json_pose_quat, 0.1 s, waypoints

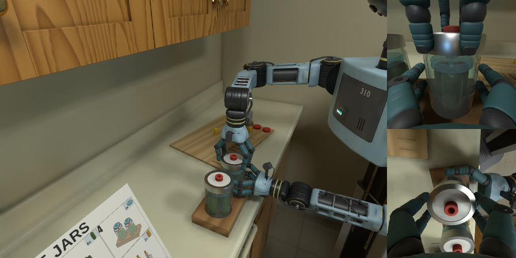R 451 -45 152, 0 0 -100, -81 58 0, 76, tips 19 -46 131, 19 47 132, -19 46 132, -19 -46 132. L 448 -43 82, 86 -50 0, -50 -86 0, 96, tips 19 57 131, 19 -56 131, -19 -56 131, -19 56 131. Base. Camera 576 637 622, 1 -89 -46, -100 0 -3
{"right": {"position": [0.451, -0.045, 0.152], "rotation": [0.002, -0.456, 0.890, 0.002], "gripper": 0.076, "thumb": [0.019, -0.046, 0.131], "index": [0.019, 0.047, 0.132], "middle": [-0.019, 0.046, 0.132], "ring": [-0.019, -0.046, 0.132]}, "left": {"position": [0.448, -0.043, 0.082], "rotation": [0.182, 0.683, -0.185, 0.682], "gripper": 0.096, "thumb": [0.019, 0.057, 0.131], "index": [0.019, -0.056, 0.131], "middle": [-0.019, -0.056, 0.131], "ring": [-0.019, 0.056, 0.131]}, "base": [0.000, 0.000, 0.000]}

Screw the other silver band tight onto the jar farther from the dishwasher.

{"right": {"position": [0.450, -0.045, 0.151], "rotation": [0.001, -0.453, 0.891, 0.002], "gripper": 0.096, "thumb": [0.019, -0.055, 0.131], "index": [0.019, 0.056, 0.131], "middle": [-0.019, 0.055, 0.131], "ring": [-0.019, -0.056, 0.131]}, "left": {"position": [0.448, -0.043, 0.081], "rotation": [0.180, 0.684, -0.180, 0.683], "middle": [-0.019, -0.057, 0.131], "ring": [-0.019, 0.057, 0.131]}, "base": [0.000, 0.000, 0.001]}
